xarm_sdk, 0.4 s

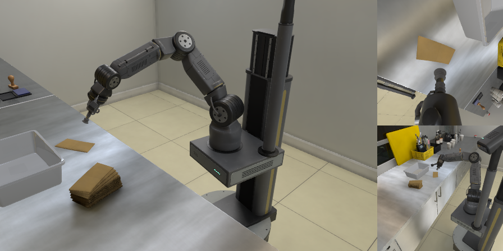R 615 -163 97, 50 -14 -86, 83 -19 52, 40. Base. Camera 854 954 630, -47 -75 -45, -85 53 0
arm.set_servo_cartesian([615.5, -162.9, 96.6, 148.8, 1.4, 76.2])
arm.set_gripper_position(850)
base.move(0.0, 0.0, 0.0)

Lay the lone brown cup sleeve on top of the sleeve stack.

arm.set_servo_cartesian([632.8, -167.4, 75.0, 156.9, 1.2, 76.4])
base.move(0.0, 0.2, 0.0)
